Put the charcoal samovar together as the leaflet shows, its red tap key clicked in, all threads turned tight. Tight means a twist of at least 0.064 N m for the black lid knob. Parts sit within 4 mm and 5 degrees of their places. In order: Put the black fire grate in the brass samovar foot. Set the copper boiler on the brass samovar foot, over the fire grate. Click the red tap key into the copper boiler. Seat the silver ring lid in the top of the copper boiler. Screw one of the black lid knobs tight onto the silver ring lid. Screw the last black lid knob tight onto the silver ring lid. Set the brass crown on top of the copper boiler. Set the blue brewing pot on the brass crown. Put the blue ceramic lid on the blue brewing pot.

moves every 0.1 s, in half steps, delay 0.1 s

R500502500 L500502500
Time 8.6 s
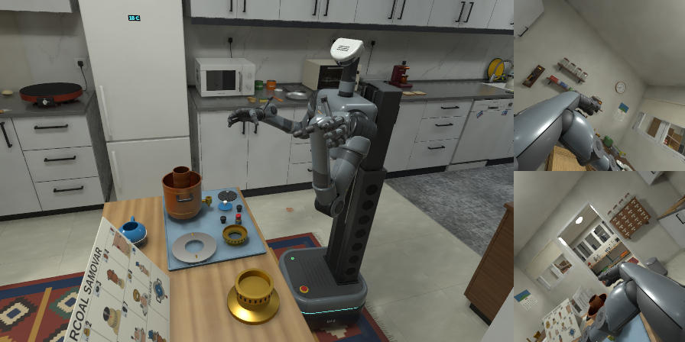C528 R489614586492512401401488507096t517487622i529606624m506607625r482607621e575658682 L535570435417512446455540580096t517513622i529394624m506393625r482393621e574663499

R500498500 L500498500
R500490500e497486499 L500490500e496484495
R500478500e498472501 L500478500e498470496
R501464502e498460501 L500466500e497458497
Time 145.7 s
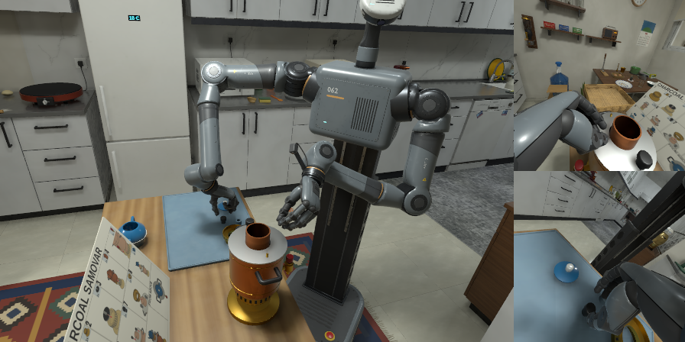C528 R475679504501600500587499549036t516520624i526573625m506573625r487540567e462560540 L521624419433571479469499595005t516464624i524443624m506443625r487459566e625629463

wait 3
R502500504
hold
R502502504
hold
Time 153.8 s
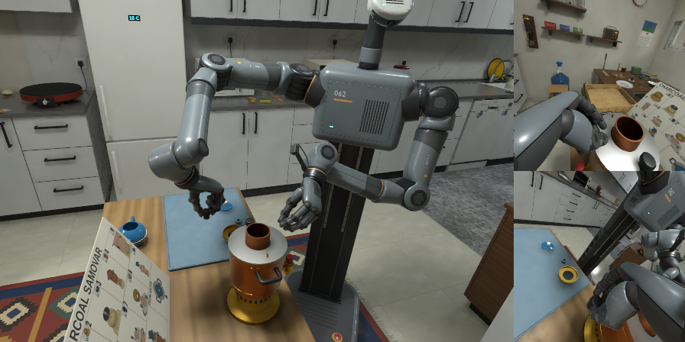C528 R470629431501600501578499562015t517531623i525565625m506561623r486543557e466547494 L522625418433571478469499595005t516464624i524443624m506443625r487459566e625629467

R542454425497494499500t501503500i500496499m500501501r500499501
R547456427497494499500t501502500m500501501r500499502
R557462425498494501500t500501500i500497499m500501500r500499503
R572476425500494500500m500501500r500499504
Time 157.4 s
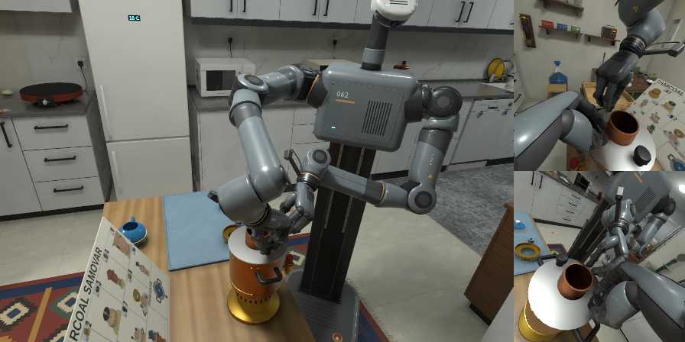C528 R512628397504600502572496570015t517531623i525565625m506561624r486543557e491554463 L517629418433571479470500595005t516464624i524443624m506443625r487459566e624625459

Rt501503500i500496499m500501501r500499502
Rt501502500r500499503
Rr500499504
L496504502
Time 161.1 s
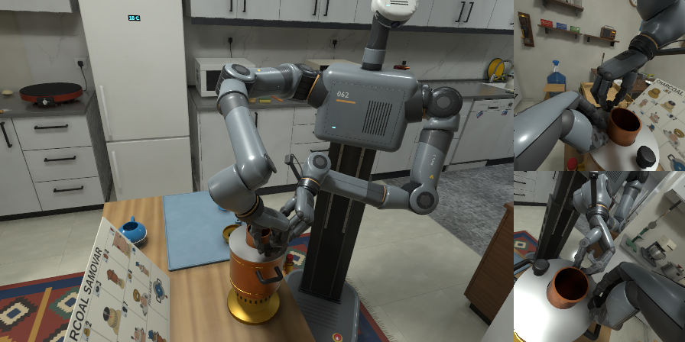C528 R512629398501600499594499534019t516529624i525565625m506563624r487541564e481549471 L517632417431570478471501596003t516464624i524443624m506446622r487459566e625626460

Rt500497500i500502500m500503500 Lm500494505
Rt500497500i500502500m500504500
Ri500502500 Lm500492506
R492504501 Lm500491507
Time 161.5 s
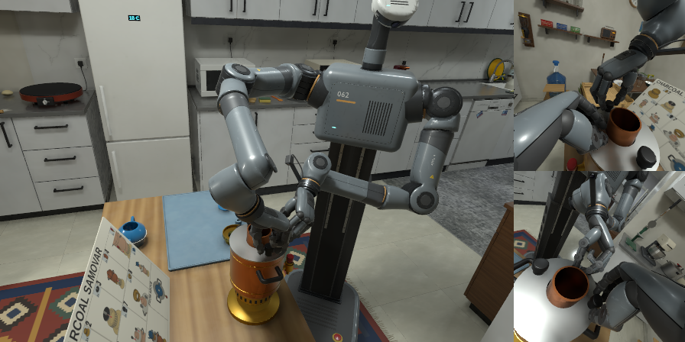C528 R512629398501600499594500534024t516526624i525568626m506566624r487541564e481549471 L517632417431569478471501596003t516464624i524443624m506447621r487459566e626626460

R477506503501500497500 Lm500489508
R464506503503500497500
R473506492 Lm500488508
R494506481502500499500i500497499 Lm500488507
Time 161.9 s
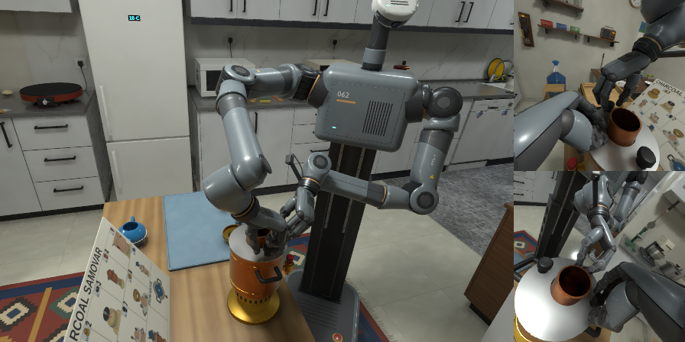C528 R510629398502600499594498534028t516525624i526571626m506569625r487541564e481551471 L517632418431569478471501596003t516464624i524443624m506446622r487459566e625626460

R503504472m500496499
R508504473i499493499m500498500 Lm500488506
R523504488i499493499 Lm500489506
R534504509i499494499
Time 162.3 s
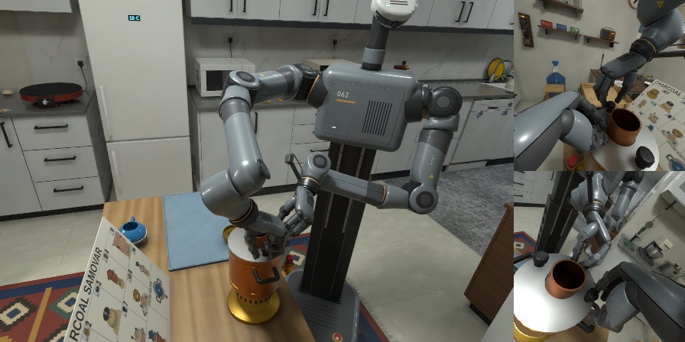C528 R510629393503600500594497534027t516525624i526572625m506567624r487541564e485554467 L517631418431569478471502596005t516464624i524443624m506444624r487459566e625626460

R519502522i500500499m500501500r500500501 Lm500487507
R492502527i500501500
R480504528t501501500r500500502 Lm500486507
R479508527
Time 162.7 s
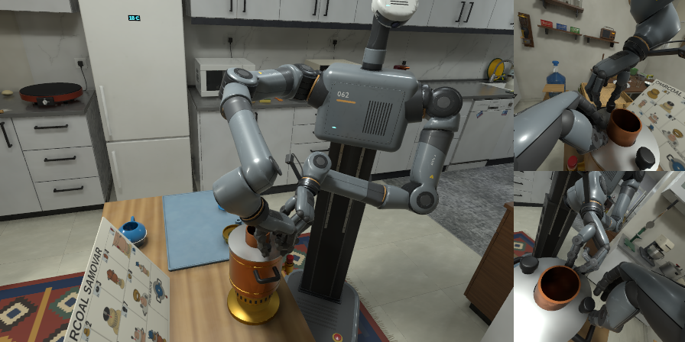C528 R515629396502600500594498534026t515525624i525567624m506568625r487541565e482552470 L517631418431569478471501596004t516464624i524443624m506444624r487459566e625626460

R467508514 Lm500485507
R457508497t504505499 Lm500484507
R472506480 Lm500484507
R494504472t500501500 Lm500485507
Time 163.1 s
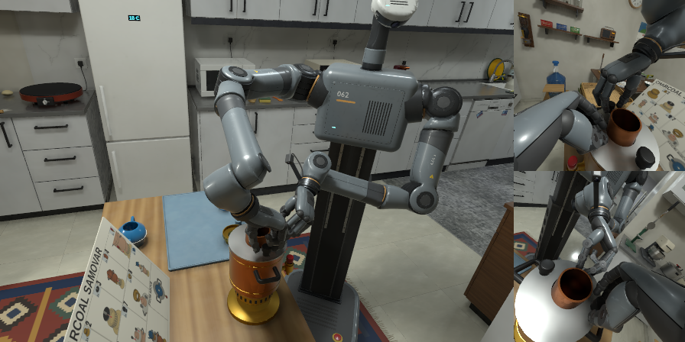C528 R509629399503600500594498534026t517525624i525568625m506569625r487541566e480552472 L517631418431569478471501596005t516464624i524443624m506443624r487459566e625626460

R503504468m500496499
R506506469t499499500e567516444 Lm500486506
R522506486i499494499m500499500
R535504506i500495499
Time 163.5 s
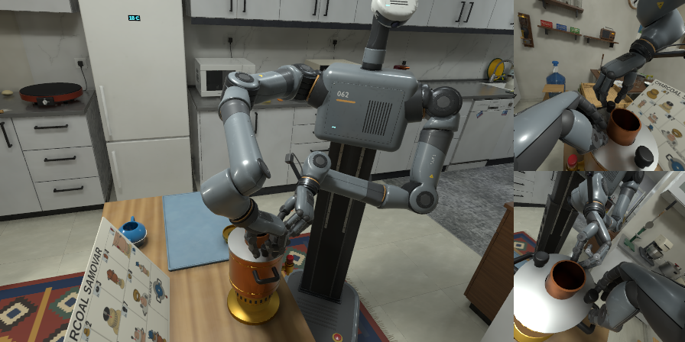C528 R510629393503600500594497534026t517526624i526571625m506567624r487541566e485554467 L517631418431569478471502596005t516464624i524443624m506442625r487459566e625626460

R519504522i500499499
R492502527
R480504528i500501500r500499500
R477508527
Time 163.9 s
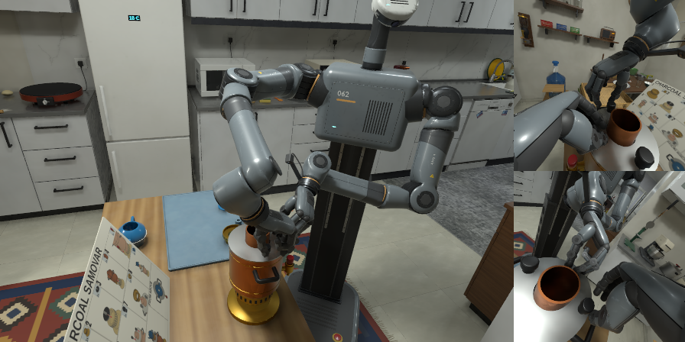C528 R515629396502600500594498534025t515525623i525567624m506567625r487541566e482552470 L517631418431569478471502596005t516464624i524443624m506443624r487459566e626625460

R465508515t505503500
R457508497t506505500 Lm500484507
R472506482t503504500
R497506473t500501500
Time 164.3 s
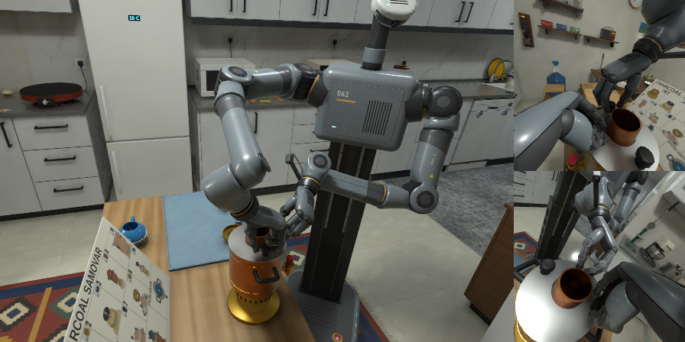C528 R509629399503600500594498534026t517525623i525568624m506569625r487540567e480552472 L517631418431569478471502596005t516464624i524443624m506442624r487459566e625625460

R505506467
R506506469e567518443
R520506487i500495500e552504460 Lm500488506
R536504508
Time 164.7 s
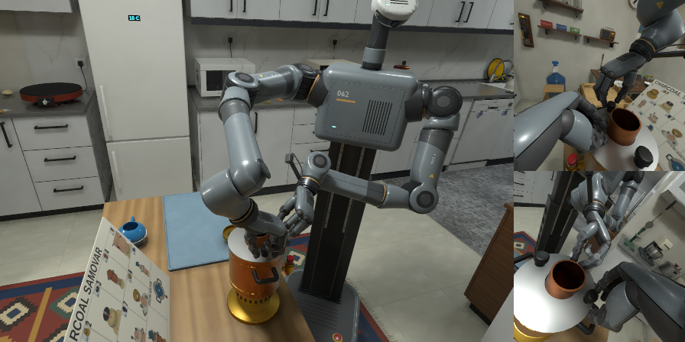C528 R510629393503600500594497534026t517526623i526570625m506567625r487540566e485554467 L517631418431569478471502596006t516464624i524443624m506441625r487459566e625626460

R520502522i500499500
R490504528i500501500
R480506528
R477508527t502500500
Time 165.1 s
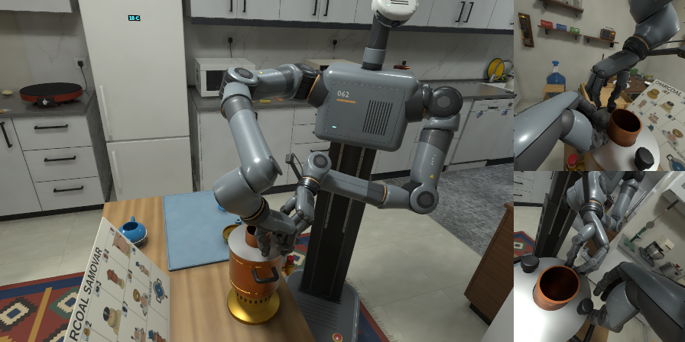C528 R515629396502600500594498534025t515526623i525567625m506567625r487540566e483551469 L517631418431569478471502596005t516464624i524443624m506442624r487459566e626626460

R465508515
R456510499t506505500
R472506482t503504500 Lm500485507
R495506474t501501500
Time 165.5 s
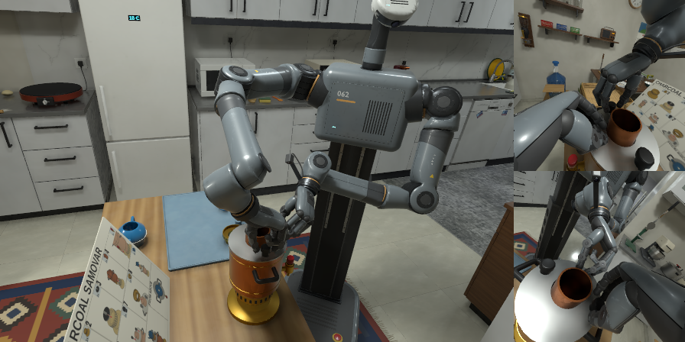C528 R509629399503600500594498534026t517525624i525568625m506568625r487540566e480552472 L517631418431569478471502596005t516464624i524443624m506442625r487459566e625626460

R505506467t499500500
R509504470i500497499 Lm500488506
R521506489i500495499e550506459
R534506509 Lm500488506
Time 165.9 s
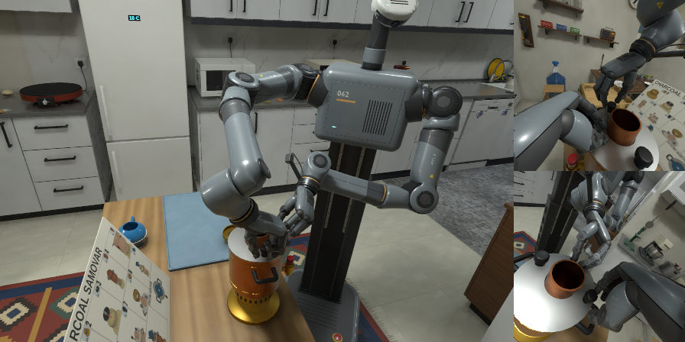C528 R510629393503600500594497534026t517526624i526569625m506567625r487540566e485555467 L517631418431569478471502596006t516464624i524443624m506441625r487459566e625626460

R518502521i500499500
R491504526i500501500 Lm500487506
R473506518
R469508509
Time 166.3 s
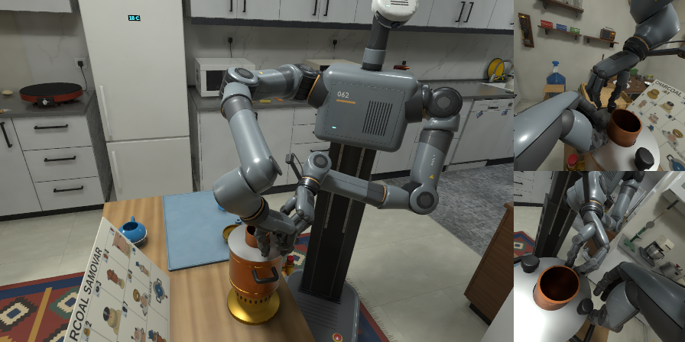C528 R515629396502600500594498534025t515525624i525567624m506567625r487540566e483551469 L517631418431569478471502596005t516464624i524443624m506442625r487459566e625626460

R476508506t504502500
hold
Rt502502500
hold
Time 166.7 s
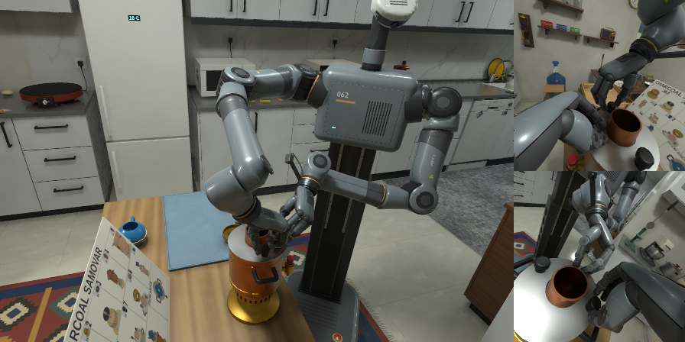C528 R511629397503600500594498534026t516525624i525568624m506567625r487540566e481552471 L517631418431569478471502596005t516464624i524443624m506442625r487459566e625626460

hold
Rt501502499
R493506499
R491508495t501502499
Rt501502500
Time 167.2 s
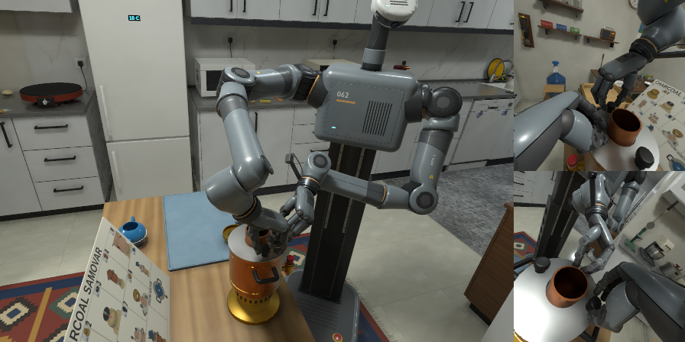C528 R511629397503600500594498534025t517526623i525568624m506567625r487540566e481552471 L517631418431569478471502596005t516464624i524443624m506442625r487459566e625626460

Rt500501500
Rt499500500
Rt499499500
hold
R481506506500506500500 Lm500487505
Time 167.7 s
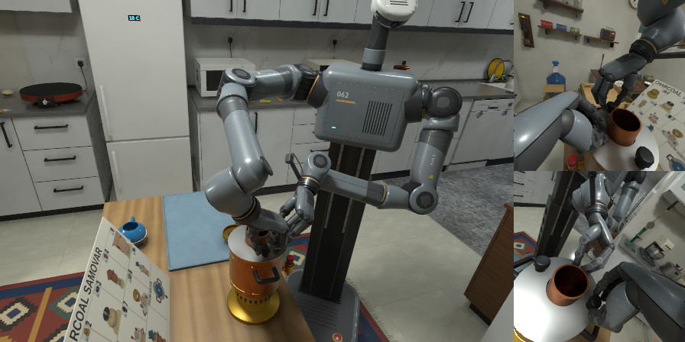C528 R511630397503600500594498534024t517526623i525568624m506567625r487540566e482552470 L517631418431569478471502596005t516464624i524443624m506443625r487459566e625626460

R464506513500512500500
R469506505500510500500
R487506486
R499506472
